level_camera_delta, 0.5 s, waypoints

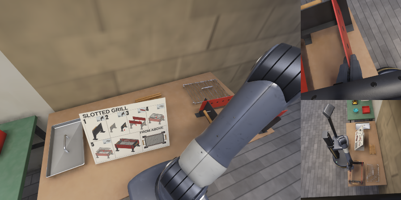R 552 611 396, 44 89 10, 24 0 -97, 2. Base. Camera 785, 0 75 66, 100 0 0

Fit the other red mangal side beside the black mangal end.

R499531500500500500498 B500500500
